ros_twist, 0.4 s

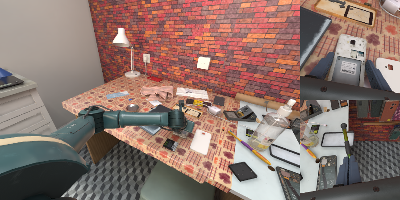R 549 -330 136, 69 16 -71, 23 -97 0, 1. L 595 185 19, 72 4 -70, 6 -100 0, 68. Base. Head 35 30. Camera 103 52 455, 71 49 -51, 57 -82 0

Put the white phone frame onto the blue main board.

right_twist: {linear: {x: 0.000, y: 0.000, z: 0.000}, angular: {x: 0.00, y: 0.00, z: 0.00}}
right_gripper: {position: 0.000}
left_twist: {linear: {x: 0.000, y: 0.002, z: 0.006}, angular: {x: 0.00, y: 0.00, z: 0.00}}
left_gripper: {position: 0.083}
cmd_vel: {linear: {x: 0.000, y: 0.000}, angular: {z: 0.000}}
head: {pan: 0.00, tilt: 0.00}
